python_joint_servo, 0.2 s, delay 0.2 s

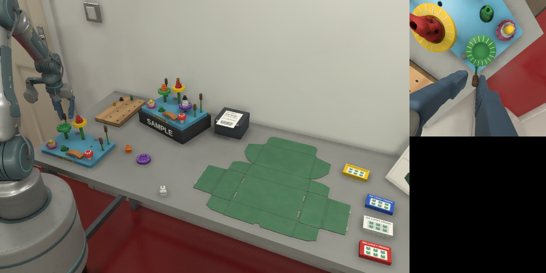R joints -29 25 117 3 32 -4, 459 248 92, 8 7 -99, -52 85 2, 22. Torso joints 134. Base. Camera -438 -874 901, 73 37 -57, 45 -89 -1
arm.servo_j([-0.512, 0.433, 2.049, 0.048, 0.553, -0.074])
arm.gripper.move(0.022)
torso.move(0.134)
base.move(0.000, 0.000, 0.000)

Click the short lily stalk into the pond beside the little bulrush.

arm.servo_j([-0.513, 0.395, 2.033, 0.044, 0.606, -0.069])
